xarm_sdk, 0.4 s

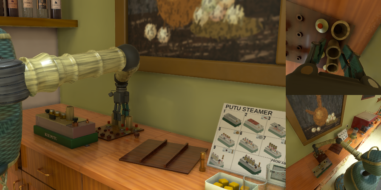R 882 150 67, 0 0 -100, 100 2 0, 53. Base. Camera -324 -1175 536, 71 68 -19, 69 -72 1
arm.set_servo_cartesian([882.5, 149.9, 67.4, -179.8, -0.2, 91.2])
arm.set_gripper_position(405)
base.move(0.0, 0.0, 0.0)

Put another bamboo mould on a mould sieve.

arm.set_servo_cartesian([881.9, 150.5, 65.4, -179.8, -0.2, 91.2])
arm.set_gripper_position(246)
